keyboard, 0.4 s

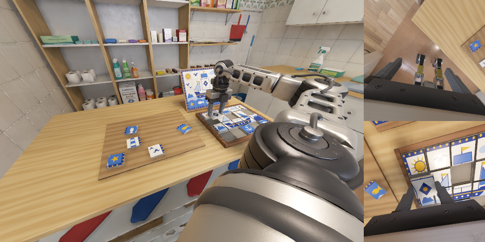R 167 320 518, 0 100 -1, 93 1 37, 54. L -354 141 7, 0 100 0, 62 0 79, 110. Base. Head -52 36. Camera 387, 0 58 81, 100 0 0

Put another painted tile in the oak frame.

R> d83 f9 w34 x9
